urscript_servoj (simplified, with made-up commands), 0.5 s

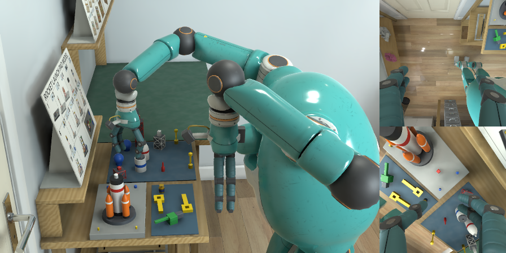R joints 109 54 -91 91 104 -78 97, 514 -134 160, 0 1 -100, 78 -63 0, 58, tips 0 -38 145, 12 37 146, -12 37 147. L joints 129 117 -78 124 -56 113 -50, 259 391 369, 0 0 -100, 0 -100 0, 126, tips 0 75 145, 12 -74 147, -12 -74 147. Torso joints 462. Base. Camera 338 1277 941, -1 -90 -44, -100 1 0
right: servoj([1.9077, 0.9396, -1.5945, 1.5939, 1.8168, -1.3542, 1.6877])
right: rq_move(138)
right: set_thumb([0.000, -0.038, 0.145])
right: set_index([0.012, 0.037, 0.146])
right: set_middle([-0.012, 0.037, 0.147])
left: servoj([2.2546, 2.0497, -1.3644, 2.1672, -0.9705, 1.9745, -0.8652])
left: rq_move(0)
left: set_thumb([0.000, 0.075, 0.145])
left: set_index([0.012, -0.074, 0.147])
left: set_middle([-0.012, -0.074, 0.147])
set_torso([0.462])
set_base([0.000, 0.000, 0.0000])

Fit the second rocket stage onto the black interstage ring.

right: servoj([1.7794, 1.2250, -1.6508, 1.7212, 1.7481, -1.2620, 1.5098])
right: rq_move(137)
right: set_index([0.012, 0.038, 0.146])
left: servoj([2.2508, 2.0479, -1.3689, 2.1667, -0.9743, 1.9713, -0.8676])
